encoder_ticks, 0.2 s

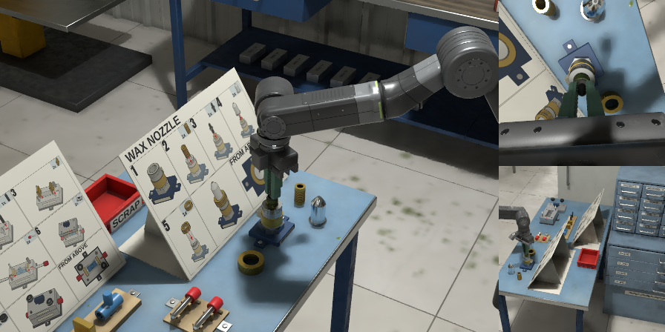R joints -38 50 52 0 78 -36, 606 345 117, 0 0 -100, -96 27 0, 11. Torso joints 370. Base. Camera -177 1330 1083, 53 -62 -58, -76 -65 -1
1615,2618,2636,2047,2935,1637,11,370,0,0,2048

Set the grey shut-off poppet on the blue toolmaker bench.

1614,2606,2618,2047,2964,1638,0,370,0,0,2048
